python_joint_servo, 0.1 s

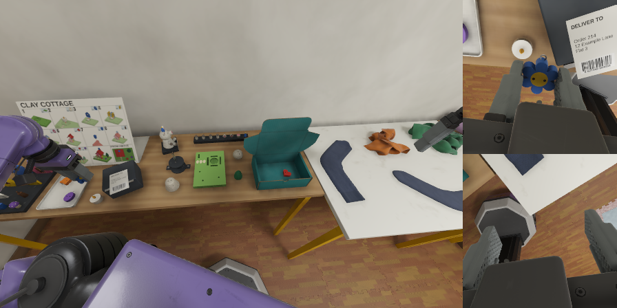R joints 156 -1 -26 77 42 -98 5, 521 -388 1131, 0 0 -100, 0 -100 0, 94. L joints 110 128 89 113 -45 -134 53, 234 607 950, 5 0 -100, 31 -95 1, 37. Torso joints 691. Base. Head 18 49. Camera 124 25 1403, 62 21 -76, 32 -95 0
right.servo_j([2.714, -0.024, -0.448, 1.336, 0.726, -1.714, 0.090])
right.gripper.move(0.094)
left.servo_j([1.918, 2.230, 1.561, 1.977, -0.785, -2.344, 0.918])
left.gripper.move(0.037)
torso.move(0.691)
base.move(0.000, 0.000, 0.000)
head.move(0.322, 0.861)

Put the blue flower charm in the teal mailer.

right.servo_j([2.713, -0.024, -0.448, 1.340, 0.725, -1.709, 0.087])
left.servo_j([1.900, 2.178, 1.556, 2.146, -0.733, -2.299, 1.020])
left.gripper.move(0.025)
torso.move(0.692)
